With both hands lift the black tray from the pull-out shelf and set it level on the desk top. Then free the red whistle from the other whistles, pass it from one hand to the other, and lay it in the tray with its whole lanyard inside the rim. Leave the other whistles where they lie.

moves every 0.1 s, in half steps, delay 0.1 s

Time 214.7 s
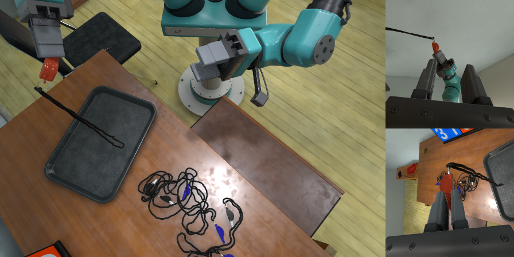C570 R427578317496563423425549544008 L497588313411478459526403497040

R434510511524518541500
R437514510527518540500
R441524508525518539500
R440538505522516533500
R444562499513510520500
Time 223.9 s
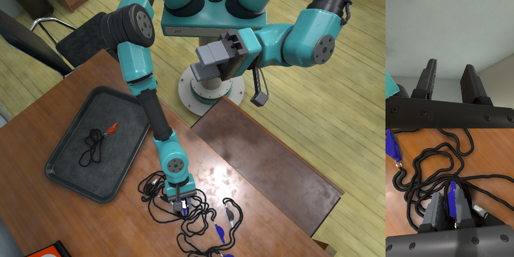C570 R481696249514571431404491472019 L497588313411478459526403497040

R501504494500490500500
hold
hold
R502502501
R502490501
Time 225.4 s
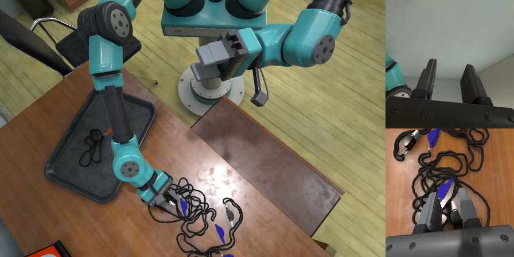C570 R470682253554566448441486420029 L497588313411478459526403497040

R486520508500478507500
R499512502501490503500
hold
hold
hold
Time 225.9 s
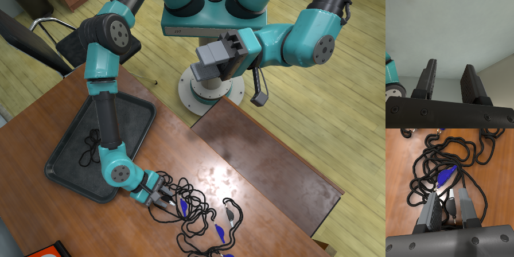C570 R466685255559570459456484411029 L497588313411478459526403497040

R499514502
R499530502
R500540500
R500542500500498500500
R500538500
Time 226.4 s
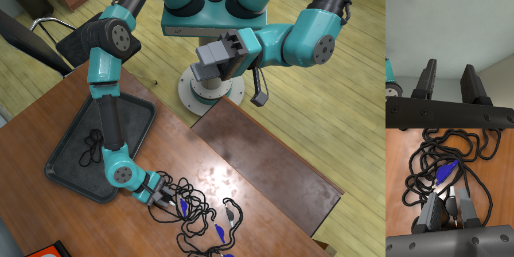C570 R466691255559570459456484411029 L497588313411478459526403497040

R500528500
R500516500
hold
hold
R502500501500500500471
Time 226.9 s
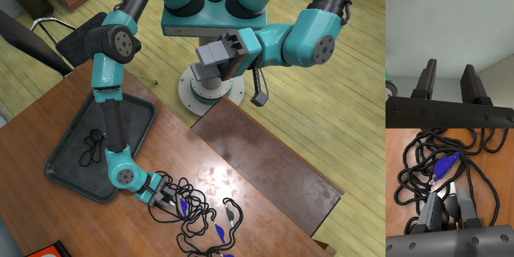C570 R466697255559570459457484411029 L497588313411478459526403497040

hold
R501500498
hold
hold
R495502497
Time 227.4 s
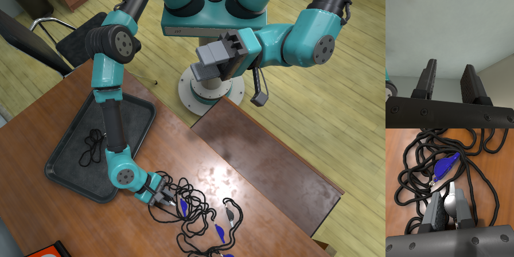C570 R466697255559570459457484411019 L497588313411478459526403497040

R489502491500502500500
R482502484
R478502479499504502500
R474500477
R476500478500504500500
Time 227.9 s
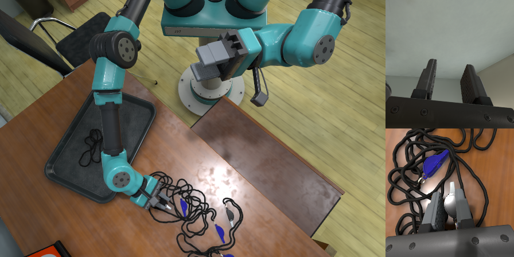C570 R462697251558570458455484412019 L497588313411478459526403497040

R480500483
R486500489500502500511
R494500494
R498500496
hold
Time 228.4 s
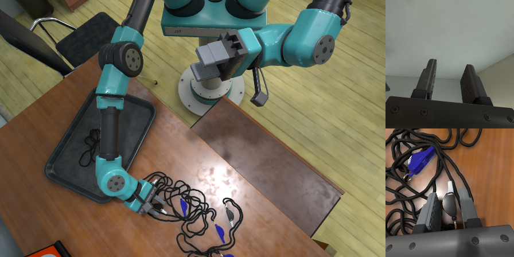C570 R458697248557570457454484413030 L497588313411478459526403497040

R500498500
R499486502
R498468503
R493448515
R488434528
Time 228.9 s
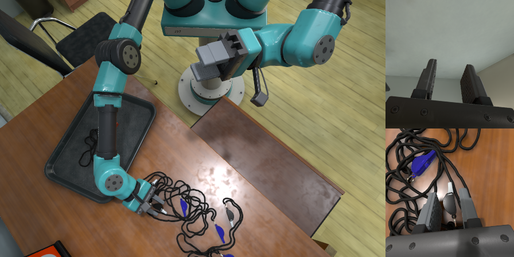C570 R457692249557570457454484413030 L497588313411478459526403497040

R483426543 L500500500
R480426558
R477422571
R475426574
R478432569
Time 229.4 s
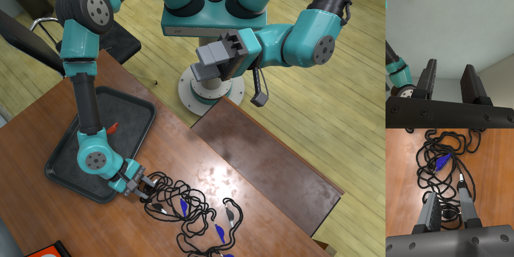C570 R452672264557570457454484413030 L497588313411478459526403497040

R482440559
R486454545
R490470531
R495486516
hold
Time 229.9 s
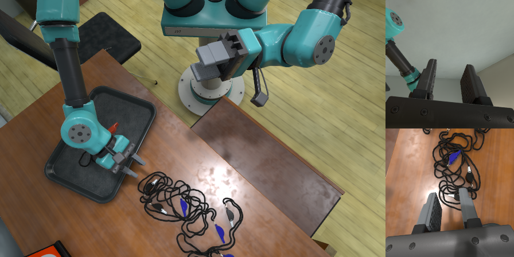C570 R448659277557570457454484413030 L497588313411478459526403497040

hold
hold
hold
hold
hold
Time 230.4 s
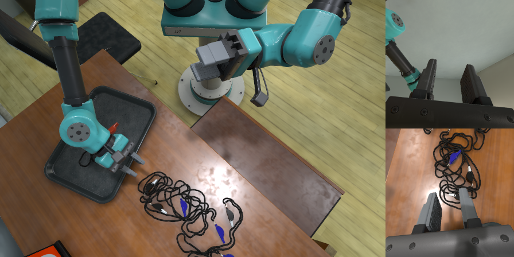C570 R448659277557570457454484413030 L497588313411478459526403497040

hold
hold
hold
hold
hold
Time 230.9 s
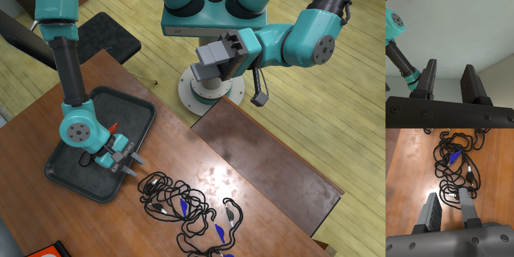C570 R448659277557570457454484413030 L497588313411478459526403497040

done
